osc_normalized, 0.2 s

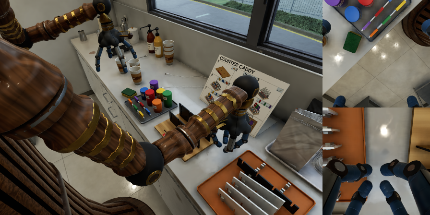R 622 -185 983, -13 1 -99, 70 70 -9, 27, tips 0 -24 179, 24 0 179, 0 23 179, -24 0 179. L 442 465 1182, 0 0 -100, 0 -100 0, 195, tips 0 110 179, 110 0 179, 0 -110 179, -110 0 179. Base. Camera 174 -486 1641, 36 67 -65, 84 -54 -9

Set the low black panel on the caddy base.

[0.053, -0.298, -0.035, -0.005, 0.054, 0.001, 0.72, 0.000, 0.000, 0.000, 0.000, 0.000, 0.000, 0.000, 0.000, 0.000, 0.000, 0.000, 0.000, 0.000, 0.000, 0.000, 0.000, 0.000, 0.000, -1.00, 0.000, 0.000, 0.000, 0.000, 0.000, 0.000, 0.000, 0.000, 0.000, 0.000, 0.000, 0.000, 0.000, 0.000, 0.000]
